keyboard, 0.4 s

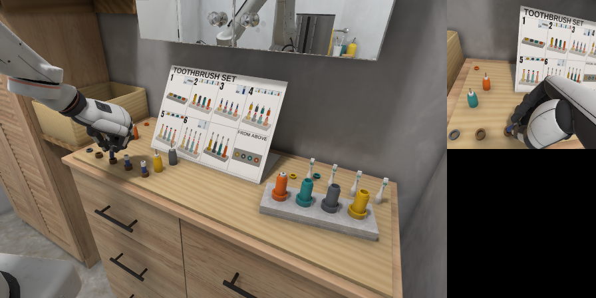R -336 369 671, -24 93 28, 84 6 54, 3, tips 22 53 177, 34 75 178, 9 78 178, -14 59 80, -31 59 73. Camera 455, 1 49 87, 100 -2 0

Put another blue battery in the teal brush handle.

> d20 r58 s7 k1 q2 l1 x2 ring 0 1 -1
